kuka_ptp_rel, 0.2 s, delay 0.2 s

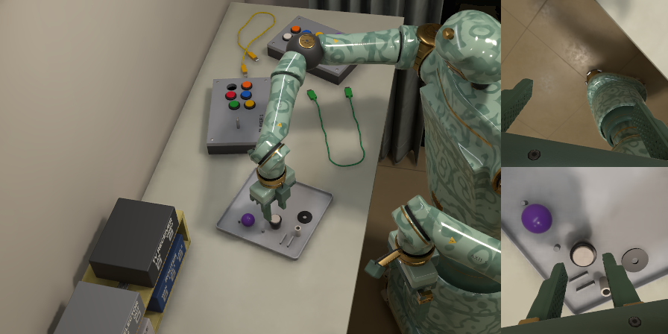R joints 111 16 -109 80 -106 89 -84, 563 -71 69, 0 0 -100, -88 -48 0, 40. L joints 159 67 -125 117 158 -122 87, 409 338 269, 0 0 -100, 0 -100 0, 110. Torso joints 235. Base. Camera 786 951 1426, -11 -65 -75, -96 26 -8

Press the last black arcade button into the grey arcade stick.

R: PTP_REL {A1 -1.09, A2 -0.20, A3 -0.29, A4 -0.45, A5 -0.42, A6 -0.97, A7 0.34}
L: PTP_REL {A1 0.05, A2 0.02, A3 -0.01, A4 0.05, A5 0.02, A6 -0.02, A7 0.04}
